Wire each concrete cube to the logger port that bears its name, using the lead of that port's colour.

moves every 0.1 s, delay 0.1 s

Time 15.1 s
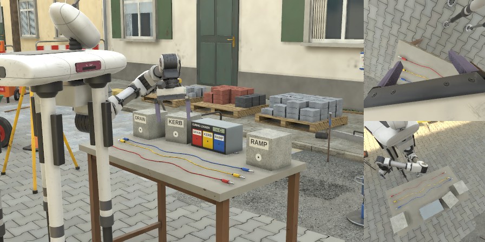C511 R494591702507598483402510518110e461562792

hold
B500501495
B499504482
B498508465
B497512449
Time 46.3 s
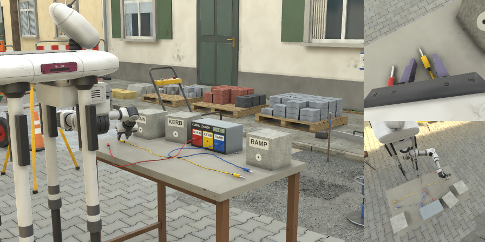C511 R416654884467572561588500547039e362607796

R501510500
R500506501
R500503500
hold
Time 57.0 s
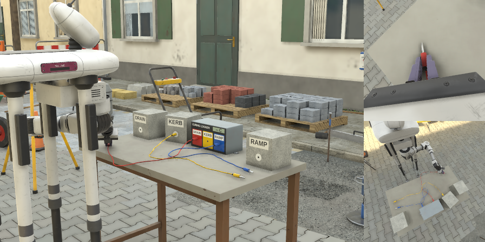C511 R400657864493572569600500510013e334608766

hold
hold
R497498499499501501500
R495493498499503501500
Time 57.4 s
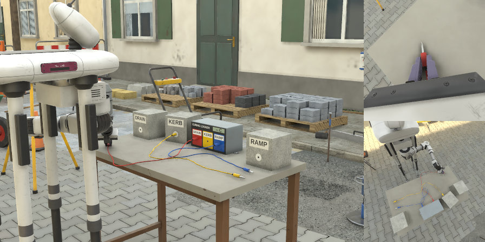C511 R400657864493572569600500509012e334608766

R497488500500508500500
R501487503500513500500e493484491
R507487509500516500500e496482497
R512488515500518500500
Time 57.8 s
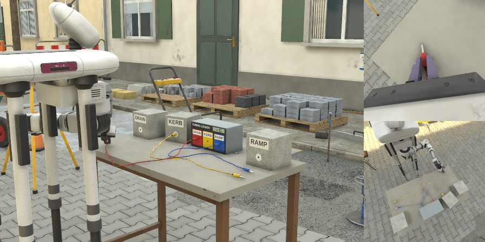C511 R399653864502573569600501496012e332604763

R517489522500518499500
R520489526500518499500
R523491529500518500500
R525493531500519500500
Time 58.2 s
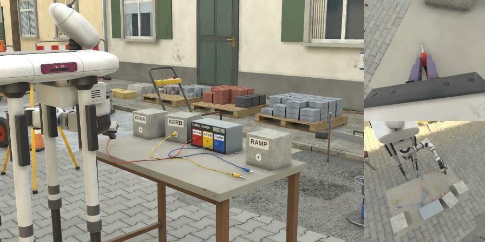C511 R406649873520573566596500471012e333598767

R527495533501519500500
R528496533501518500500
R527497531501518500500
R526498528500518500500
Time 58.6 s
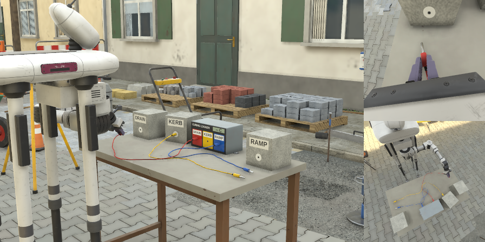C511 R417647887536572559585500447012e341596778

R521500524500517500500
R518500519500515500500
R513501513501511500500
R510501508501507500500
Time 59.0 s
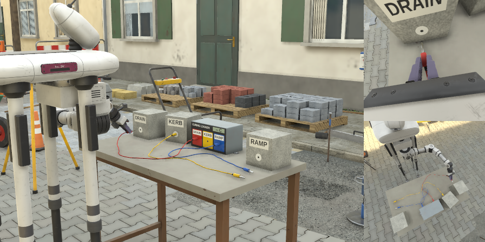C511 R426646896549572549571500430012e351601788

hold
R502500501
hold
hold
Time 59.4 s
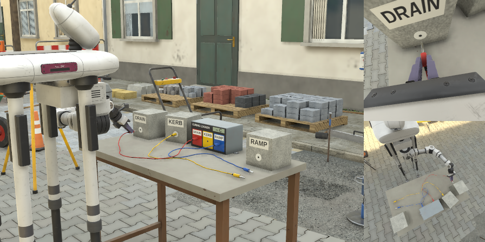C511 R428647897551572547568500427012e354603790

hold
hold
R504499504
R508499508
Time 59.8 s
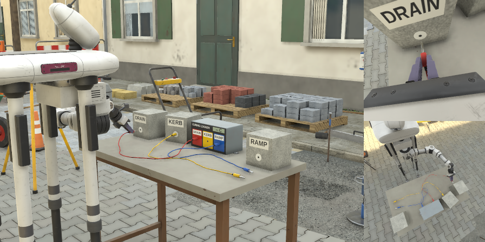C511 R428647897550572547568500427012e354603791

R510499509
R508500507
R506500506
R506500506
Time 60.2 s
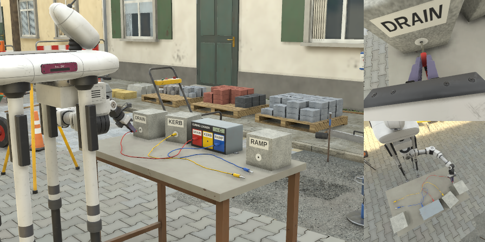C511 R431647900551572547568500427012e358602793

hold
hold
R500500500
hold
R501500501
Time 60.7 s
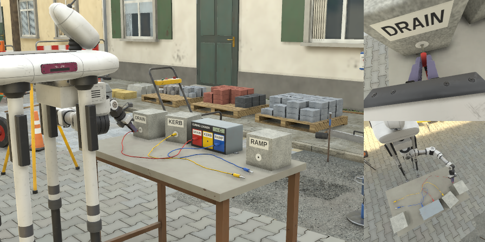C511 R432647902550572547568500427012e360603795

R503500503
R507500506
R509500508
R510500510
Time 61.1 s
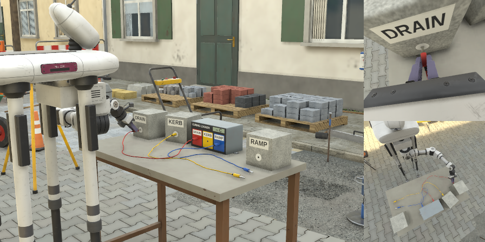C511 R434647903550572547568500427012e361602796

R510500510
R511500510
R512500512
R511500511
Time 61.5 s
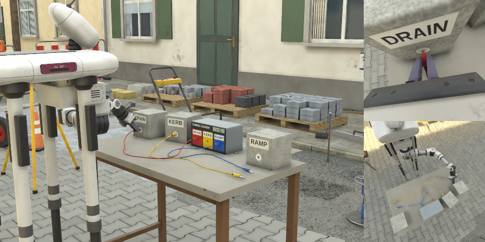C511 R436647905550573546568500427012e364602798

hold
hold
R502500503
R499500500
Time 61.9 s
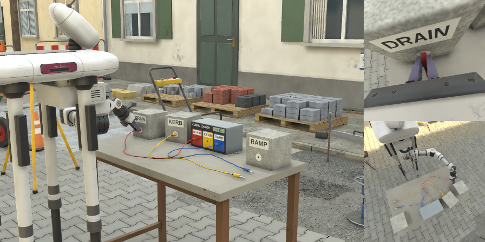C511 R437647906550574546568500427012e366602799

R499500499
hold
hold
R499499499500500500524
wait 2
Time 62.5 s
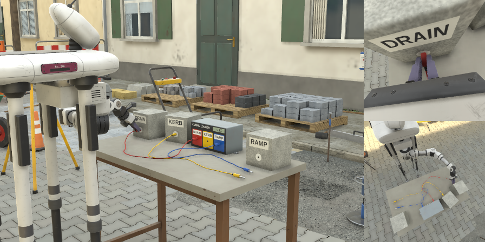C511 R437647906550573547568500427012e365602798

R499499499
hold
hold
hold
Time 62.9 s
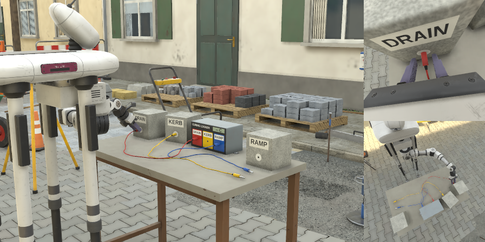C511 R436647905550573547568500427036e365602798

hold
R501494497
R503487492
R509479480
R517476468
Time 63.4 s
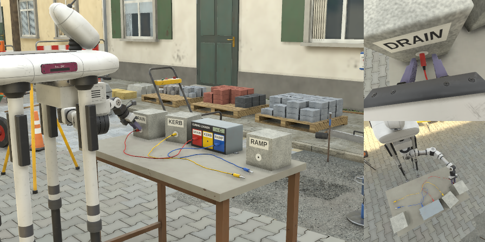C511 R437643903550572547568501427036e364601797

R525477459
R530481455500502500500
R533485452499508500500
R535488450499514500500
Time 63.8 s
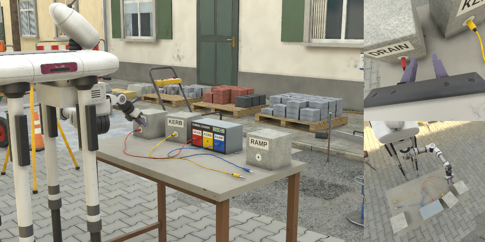C511 R448634887551572547567501426036e357592793

R535490450499517500500
R535491450500517500500
R536492450500516500500
R536493449499515500500
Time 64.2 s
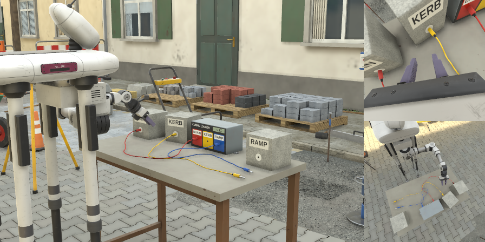C511 R462630866560573534549501413036e355590792

R536495449499515500500
R535496450500514500500
R536497450500514500500
R536497450499514500500
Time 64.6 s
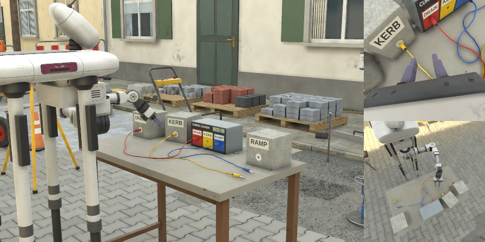C511 R476628845565573522531501405036e357589793

R536498450499513500500
R535498451500513500500
R535499450500513500500
R535500450499513500503
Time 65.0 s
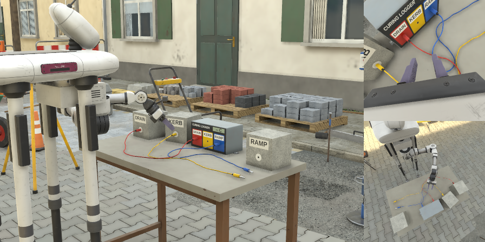C511 R491627825568573509512501401036e363588797

R535500450499513500500
R535501450500513500500
R535502450500513500500
R535503451500513500500
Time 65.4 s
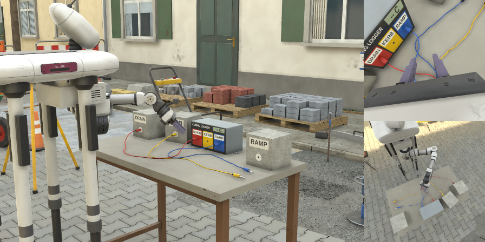C511 R506627805568573496494500400039e374587803

R534503451500513500500
R534504450500513500500
R534504450500514499500
R535505451499514499500
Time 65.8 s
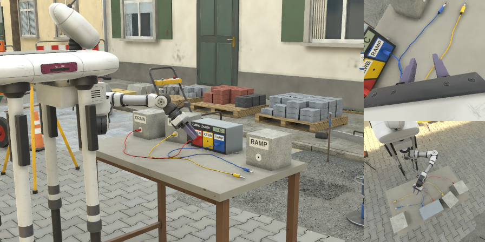C511 R520629784566573484476500403039e390586808

R534507451499514500500
R534508451500514500500
R534509451500515500500
R533510452500515500500
